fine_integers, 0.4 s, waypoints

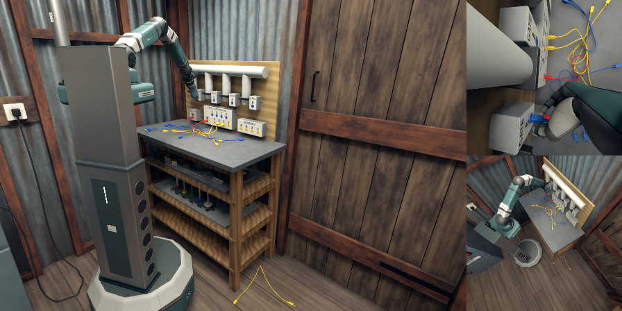R 790 -5 1073, 85 27 -45, -34 -37 -86, 14, tips 14 26 124, 15 68 126, 7 44 67. Base. Camera -915 -795 1325, 90 27 -35, 29 -96 1
79016,-519,107274,-19020,10551,-9161,1449,1386,2650,12402,1492,6831,12556,686,4367,6660,0,0,0

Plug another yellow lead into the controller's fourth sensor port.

68082,2664,109554,-21638,5443,-8357,1579,1501,2560,12431,1483,6921,12566,613,4320,7371,1,0,-1
